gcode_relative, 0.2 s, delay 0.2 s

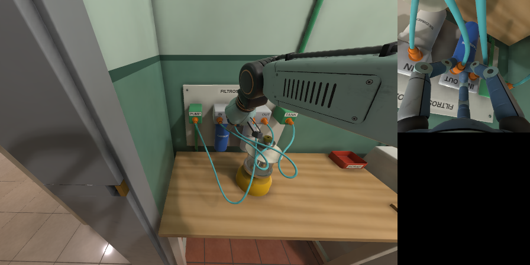R 559 100 258, 60 4 -80, 2 100 7, 12, tips 0 -22 146, 4 5 145, -12 7 146. Base. Camera 111 213 523, 82 3 -57, 4 -100 0

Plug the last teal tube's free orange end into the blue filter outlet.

G91 G1 X0.7 Y-0.7 Z-0.7 A0.0 B0.0 C0.0 S0.0
